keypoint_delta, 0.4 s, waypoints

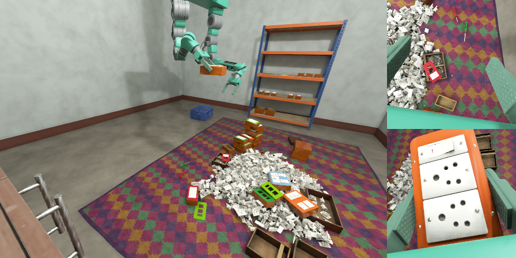R 124 51 1049, 66 65 -37, -48 -1 -88, 80. L 313 249 1429, -47 80 -36, -60 1 80, 104. Base. Camera 975, 1 39 92, 100 -3 0

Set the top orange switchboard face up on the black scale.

R500499499491500484508500515 L500500499 B533431499
